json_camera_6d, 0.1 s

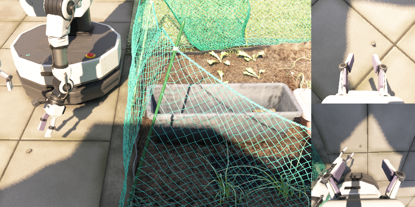R -578 -51 1290, -1 81 58, -100 -1 0, 96. L -465 115 1502, -40 90 19, -65 -42 63, 50. Camera 1081, 1 -81 -58
{"right": {"position": [-0.578, -0.051, 1.290], "rotation": [-0.010, 0.585, -0.811, -1.000, -0.012, 0.004], "gripper": 0.096}, "left": {"position": [-0.465, 0.115, 1.502], "rotation": [-0.642, -0.126, -0.757, -0.655, -0.424, 0.626], "gripper": 0.050}}

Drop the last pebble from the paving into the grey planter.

{"right": {"position": [-0.577, -0.051, 1.290], "rotation": [-0.010, 0.585, -0.811, -1.000, -0.011, 0.005], "gripper": 0.096}, "left": {"position": [-0.500, 0.140, 1.522], "rotation": [-0.630, -0.185, -0.754, -0.629, -0.448, 0.635], "gripper": 0.050}}
